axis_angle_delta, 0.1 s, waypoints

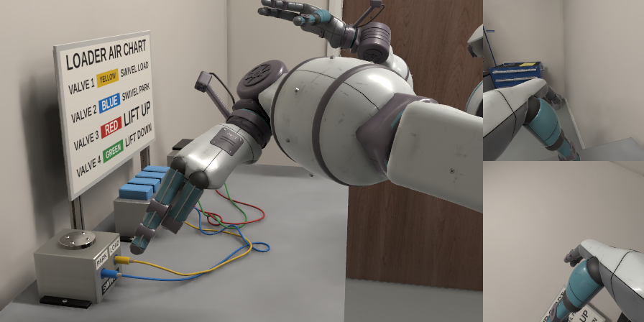R 653 -286 450, 70 70 13, 66 -71 24, 119, tips 21 -14 152, 30 130 154, 6 130 155. L 717 462 200, 52 21 -83, 7 -98 -20, 78, tips 21 10 153, 22 -124 155, 8 -54 93. Camera 485 1062 488, 19 -94 -30, -98 -20 0

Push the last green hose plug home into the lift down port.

right position: 0.0 0.0 0.0; rotation: 0.32 0.03 -0.95 0.1
left position: -0.6 5.8 0.8; rotation: 0.74 -0.68 0.00 3.4; gripper: 7.8; thumb: 0.0 0.0 0.0; index: 0.0 -0.1 0.0; middle: 0.0 0.0 -0.1
